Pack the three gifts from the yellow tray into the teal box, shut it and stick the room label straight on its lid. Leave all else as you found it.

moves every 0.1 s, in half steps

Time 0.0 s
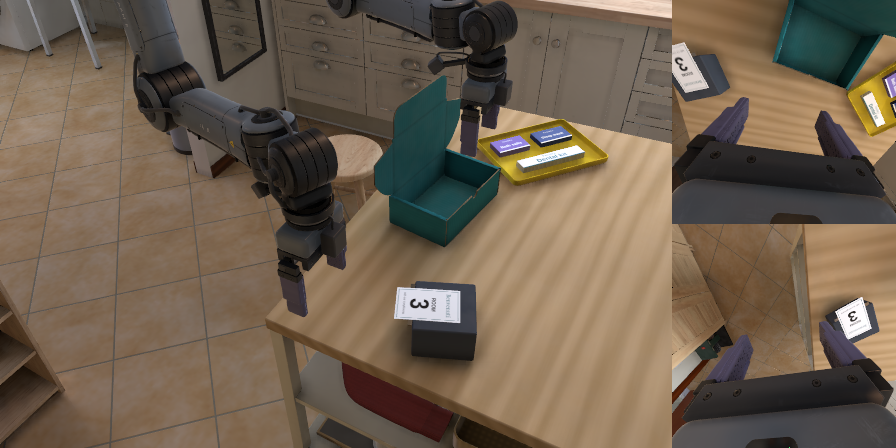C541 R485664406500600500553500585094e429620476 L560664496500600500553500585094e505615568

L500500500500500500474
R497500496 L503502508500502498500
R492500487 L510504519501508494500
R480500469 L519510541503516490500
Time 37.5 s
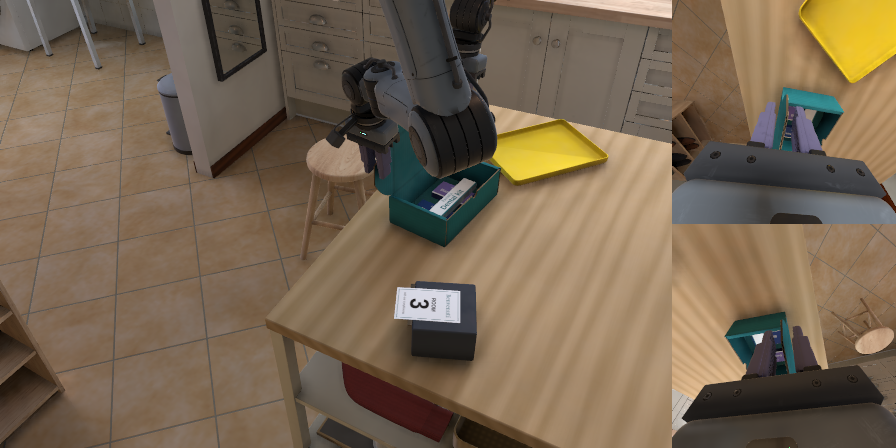C541 R513688510509599511424500565026e532611420 L562688567491599490576500435026e607573628

hold
hold
hold
R500500500500500500497
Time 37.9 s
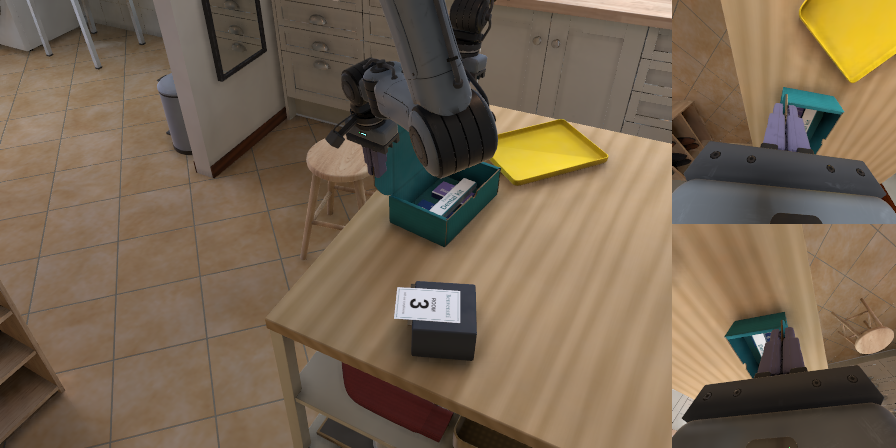C541 R513688510509599511424500565006e533611420 L562688567491599490576500435007e607573628

hold
L500500500500500500497
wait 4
L502500502
hold
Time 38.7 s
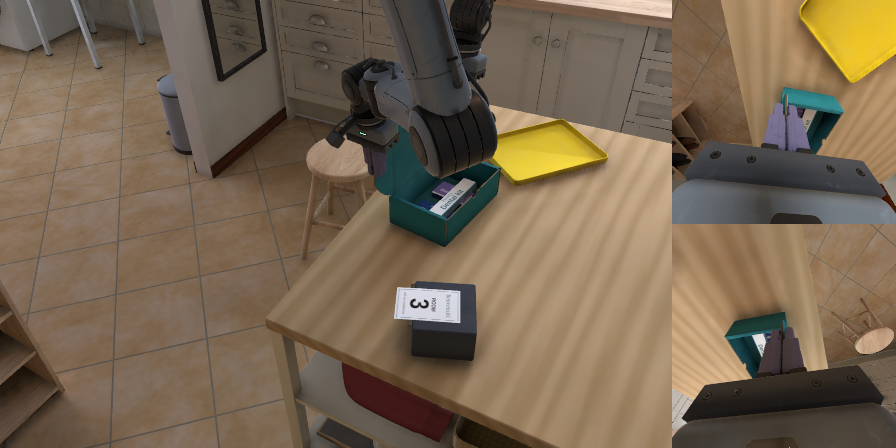C541 R513688510509599511424500565006e533611420 L562688567491599490576500435006e607573628

hold
R500500498
hold
R500500498500498500500 L502500500500502500500
R502500498500494500500 L504500501500506500500
R503500496500488500500 L506500497500514500500
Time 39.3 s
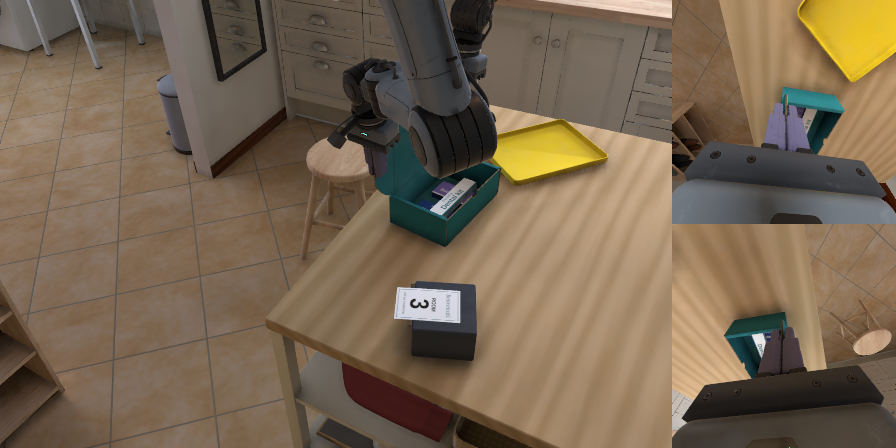C541 R513688510509599511422500563006e532610420 L562688567490599490574500433006e607573628

R507500493500476500500 L509500493500524500500
R511500491500466500500 L511500489500532500500
R513500490500462500500 L512500487500536500500
R515500492500462500500e513494496 L510500487500538500500
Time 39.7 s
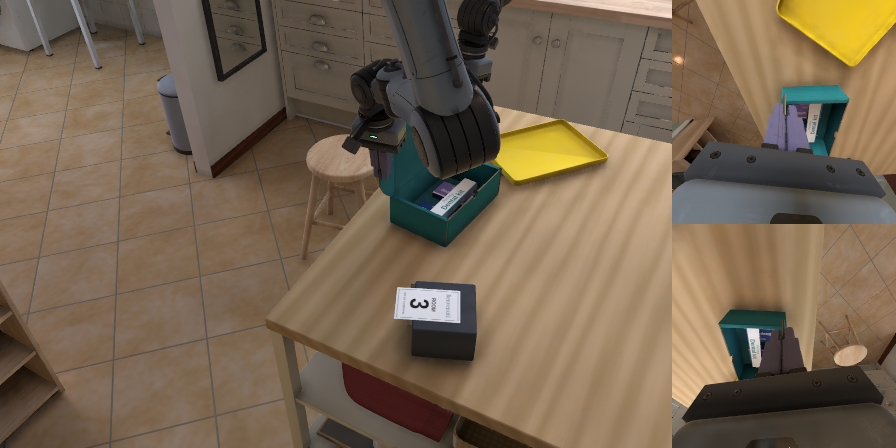C541 R515688508506599513411500545006e533609418 L564688565489599492559500419006e610574626

R517500494500462500500e516494500 L508500487500540500500
R517500496500462498500e514494500 L508500485500540500500
R517500496500462498500e514496504 L504500482500538500500e520512474
R516500498500462500500e519496507 L502500482498538500500e520514472
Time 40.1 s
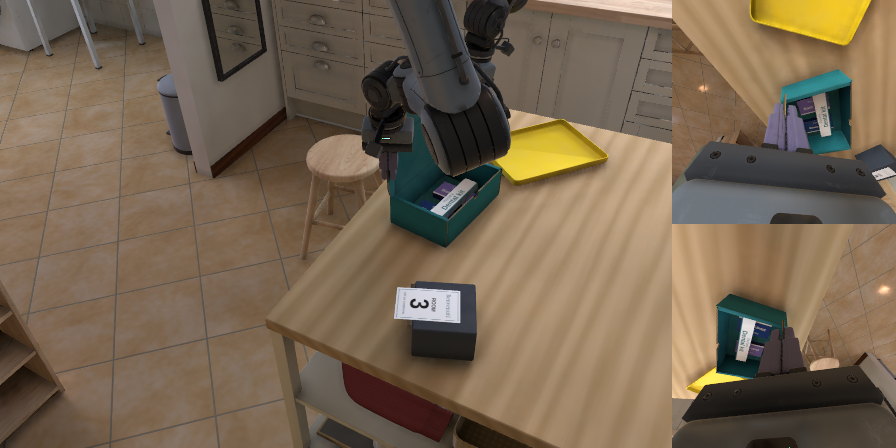C541 R519688507502599514401500514006e536608418 L566688562487599496529500404006e613576621

R520500501500462500500e525496511 L502500482500538500500
R520500503500462498500e528496514 L500500482500538500500
R520500505500462498500e530494516 L499500480500538500500
R520500505500462500500e532494520 L496500481500538500500
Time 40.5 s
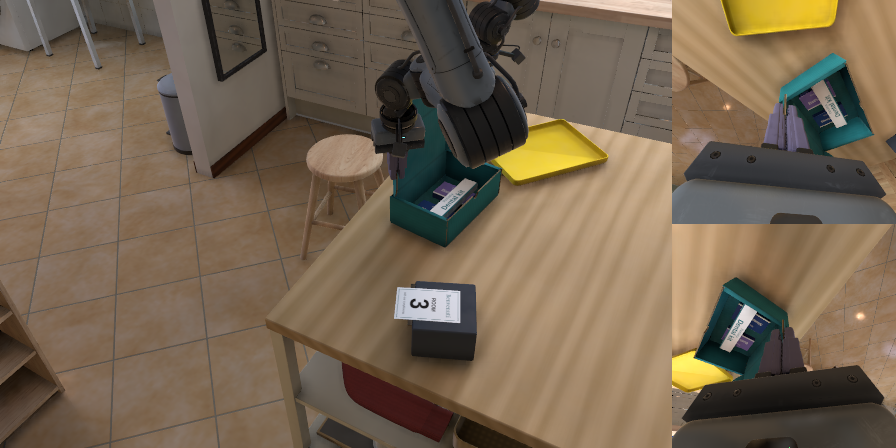C541 R522688507498599514401500488006e542607420 L567688559486599500504500400006e617580615

R519500507500462500500e535492523 L494500481500538500500
R519500509500462500500 L494500481500538500500
R517500508500464500500 L492500481500538502500
R517500510500464500500 L492500481500538502500
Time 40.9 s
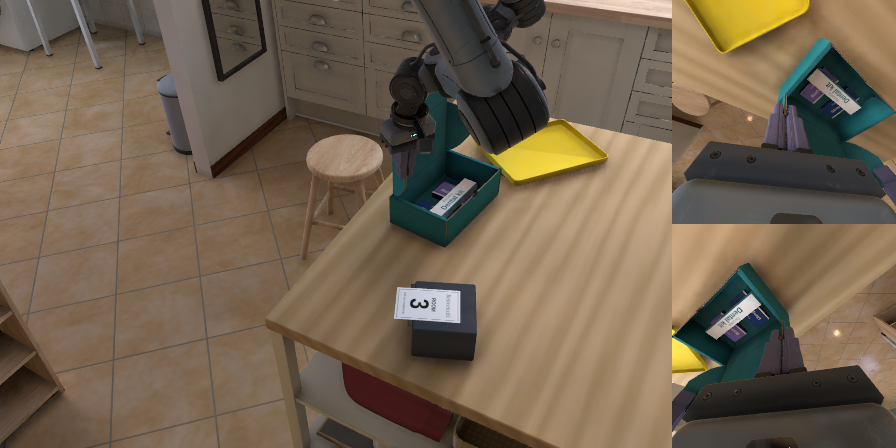C541 R526688508494599512410500457006e549605425 L567688555487599504471500404006e620584608

R517500510502462500500 L492502481500538502500
R519502511506462503500 L492502481501536504500
R521504507509464507500 L495506479507536509500
R522508505511468509500 L499508478508534513500
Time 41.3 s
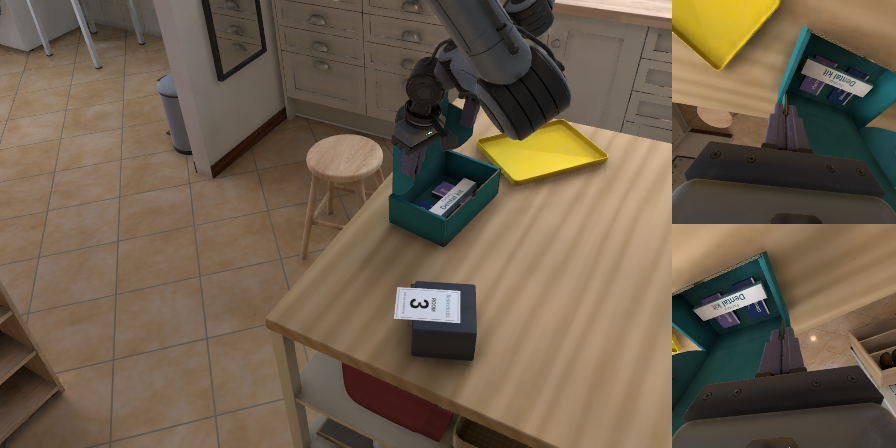C541 R530689509486598514426499433006e556602427 L566689551484598511445501417006e623588598

R524512501517472512500 L501512476512530520500
R522514499520476517500 L505516476515524522500
R523520491523482521500e512478473 L509520477519516525500
R521522491525488525500 L511524481522510529500
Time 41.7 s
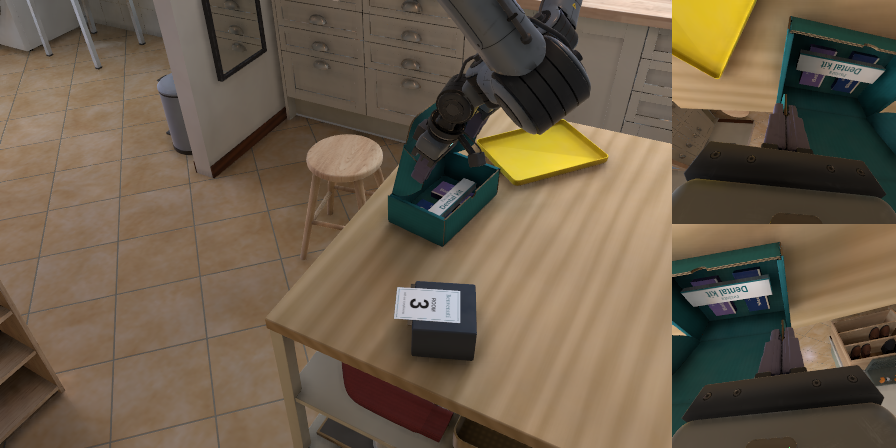C541 R534692508469592526438501422006e559597423 L568692546470592527432499427006e625593583

R520524488527496528500 L512528483524506529500
R518526488527500528500 L510530485524500529500e501512419
R514528488525500527500 L508530487524498529500e498510411
R513528490524500529500 L509532489524500529500e486514403
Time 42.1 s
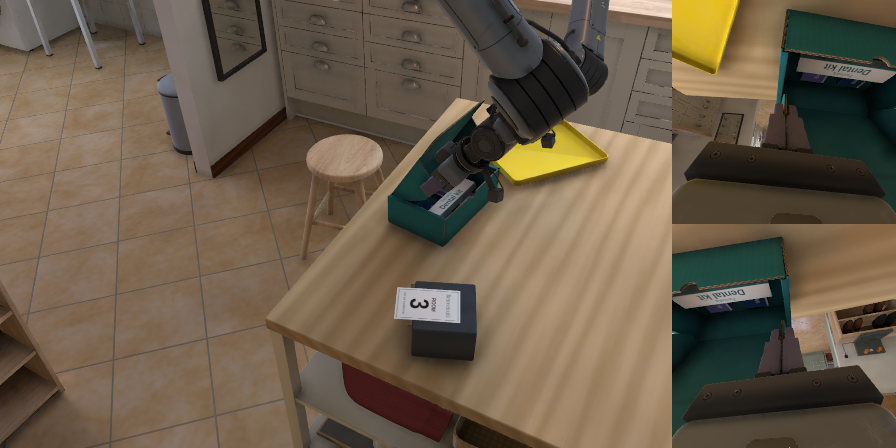C541 R538698505450576541439503421006e558597421 L571698544451576543431497427006e625595566

R509530493524500529500 L507532491525500527500e473518398
R507528495523502525500 L507532491523500525500e459520396
R504520497517502520500 L505526495517500520500e455516413
R502512498510500513500 L503516494509498511500e465514443
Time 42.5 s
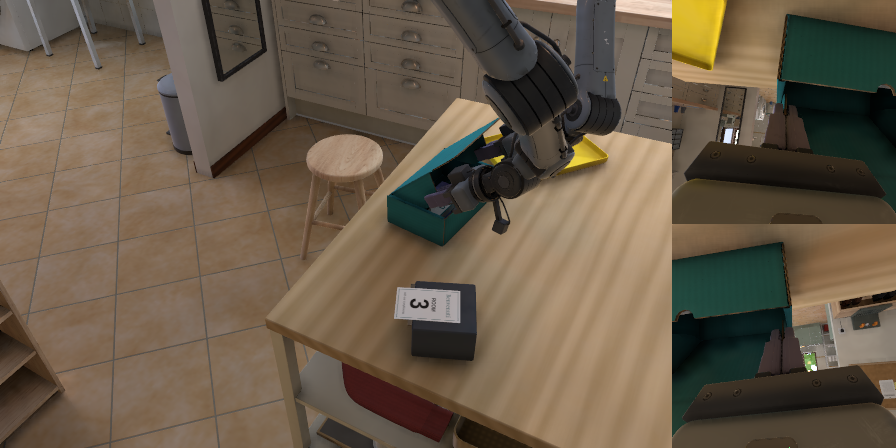C541 R539703504438559552438504422006e558601429 L572703542439558554432496427006e618600544

R504506501505500505500 L501510496503500504500e479506473
Le493502491
hold
L500502498
R500500500500500500520
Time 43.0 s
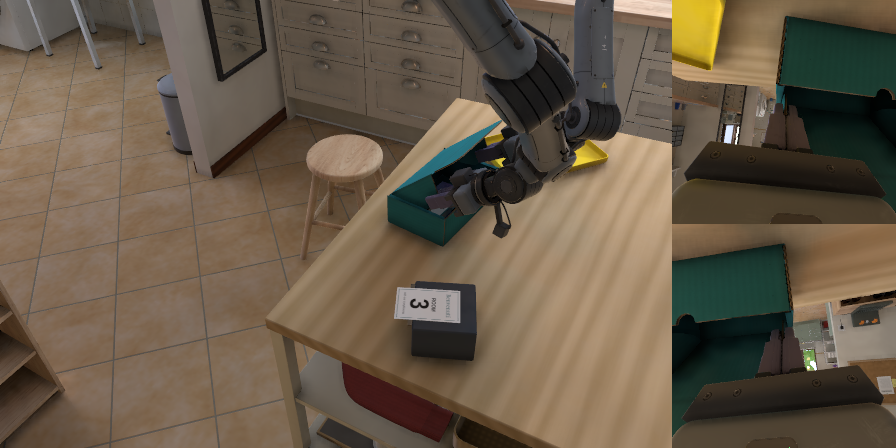C541 R540704504438557553437504422006e558601431 L572704542438557554432496427006e615600541

hold
hold
hold
hold
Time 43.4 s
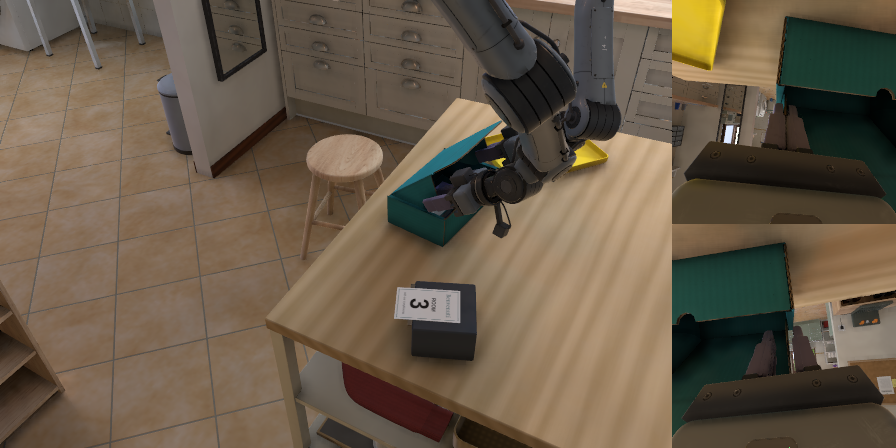C541 R540704504438557553437504422026e558601431 L572704542438557554432496427006e615600540

R500500500
R502498498
R509490491
R521480481498500500500
R541462467496502499500
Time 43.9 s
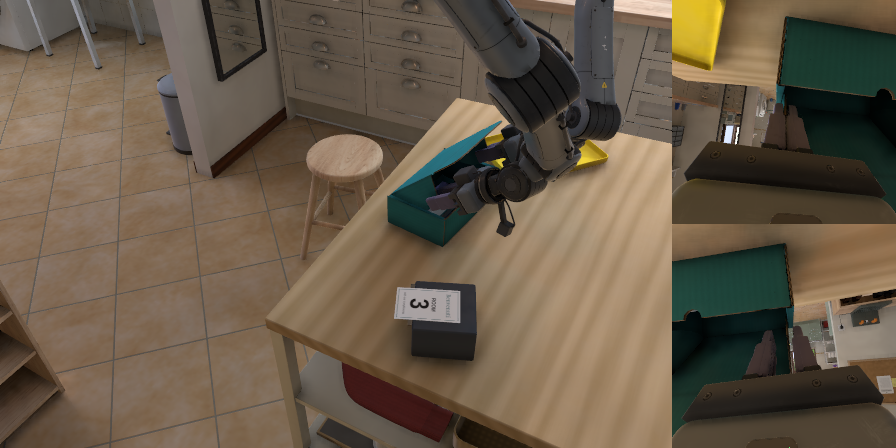C541 R542702502438558553437504422026e559600429 L572704542438557554432496427006e615600541

R554448457492506499500
R557442465483512494500
R551438480475516491500
R545438496471518488500
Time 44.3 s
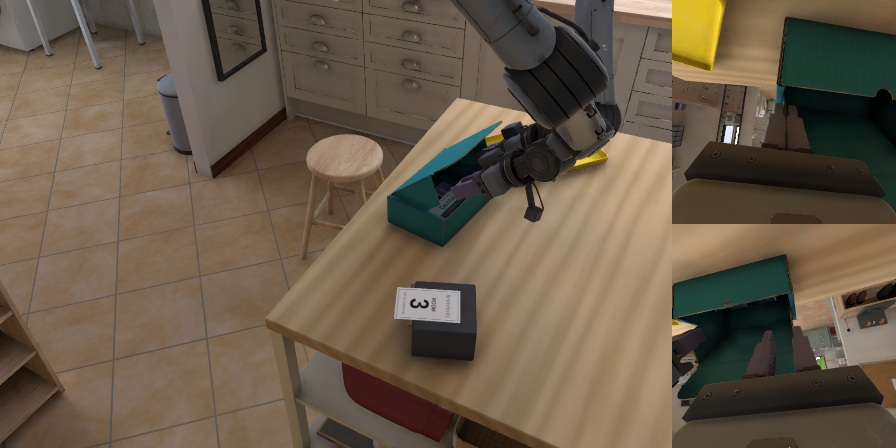C541 R554689495445566550431498427026e561591416 L572704542438557554432496427006e615600541

R540440505472518486500
R530444516472516486500
R521446523471516488500
R512450534472518486500
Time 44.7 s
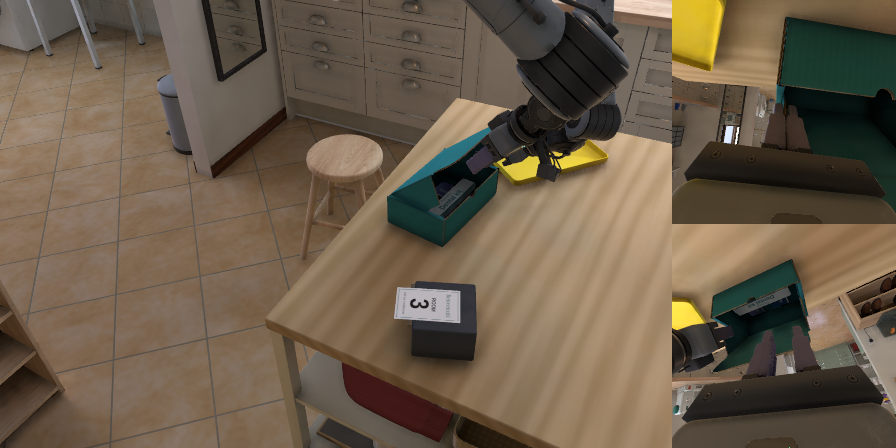C541 R561677498458582540422490438026e564585411 L572704542438557554432496427006e615600541

R505454537470518486500e533484527
R497462540472516486500e539488543
R493472539472516484500
R487490535478514487500
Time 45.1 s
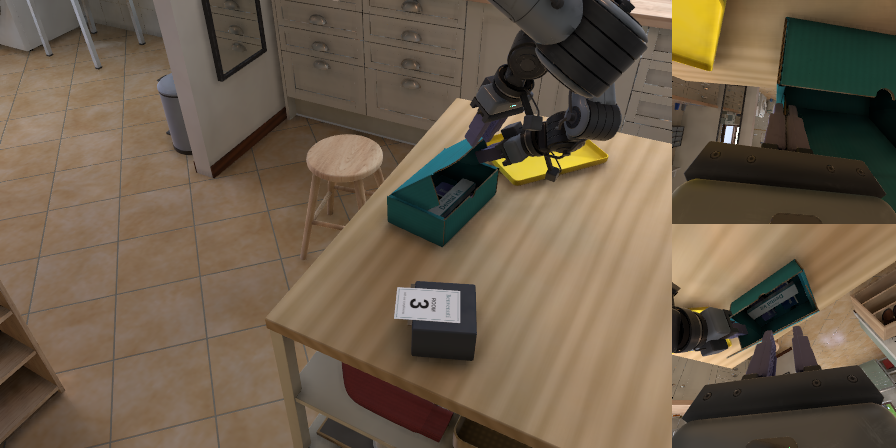C541 R561668506473593525413488452026e571582419 L572704542438557554432496427006e615600540

R486510526485508492500
R492526511493504495500
R500532500
R507528491
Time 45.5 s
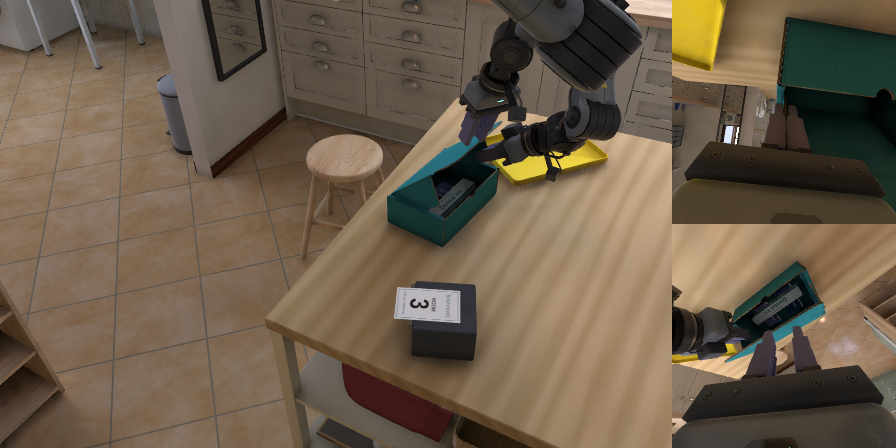C541 R559673510478596520411489456026e572585426 L573704542438557554432496427006e615600541

R511522489
R507512493
hold
hold
L498502500500500500520
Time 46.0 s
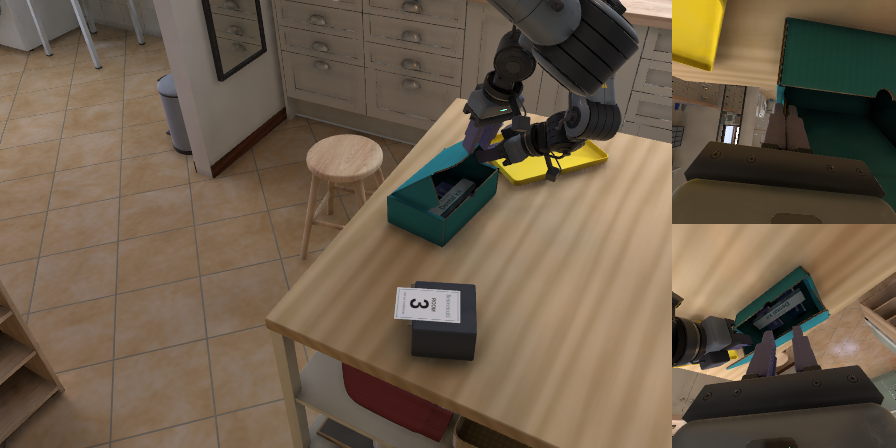C541 R561675508478596520411489456026e571586425 L573704542438557554432496427006e615600540

hold
hold
hold
hold
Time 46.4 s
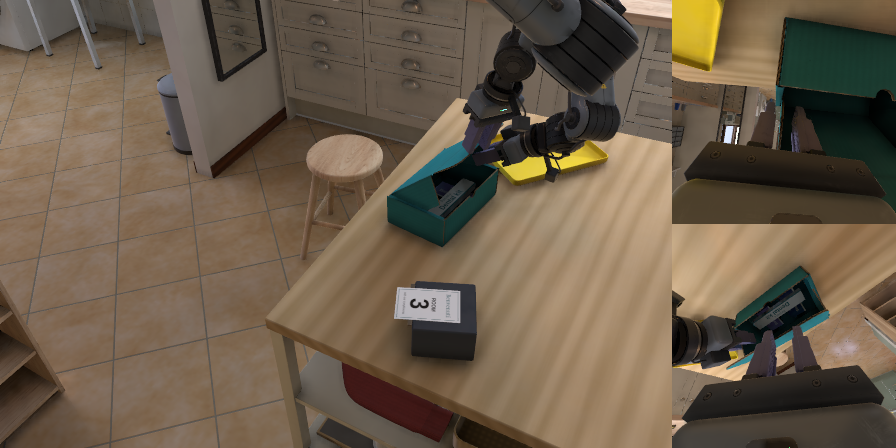C541 R561675508478596520411489456026e571586425 L572704542438557554432496427026e615600540

hold
L506494497
L514486488
L529474478498498500540
L546462470494498499540e541460495
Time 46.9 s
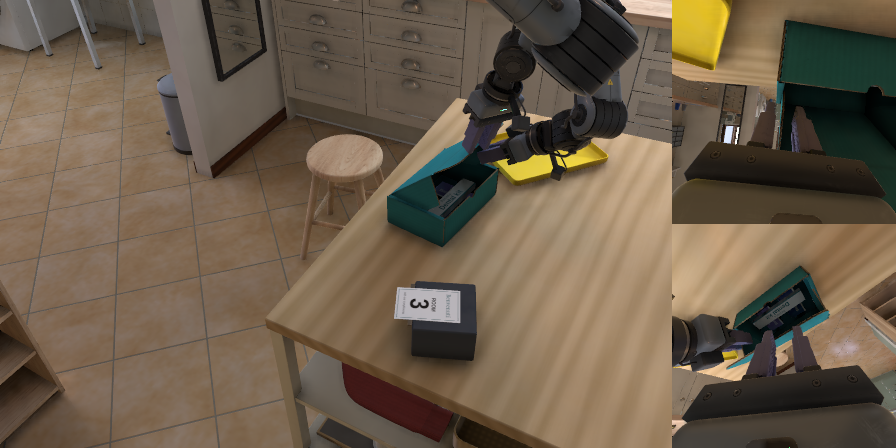C541 R561675508478596520411489456026e571586425 L575701539438558553432495427026e617598540

L558464489486496500540e561452528
L555478525476494499540e571454586
L544486562470490498540e569454634
L534484577467488494533
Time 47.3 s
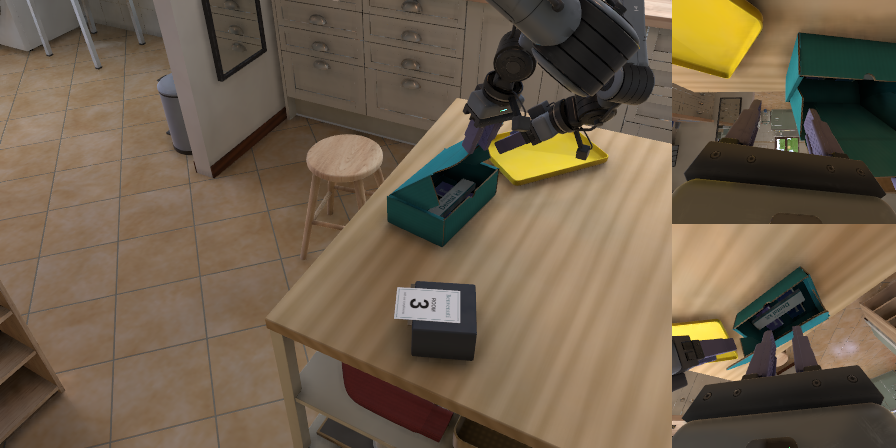C541 R561675508478596519411489456026e571586425 L587695543437566541435484425069e632588556

L508482580467490490500
L470482577469490488500
L436486558472488486500
R500502500 L413494533476488485500
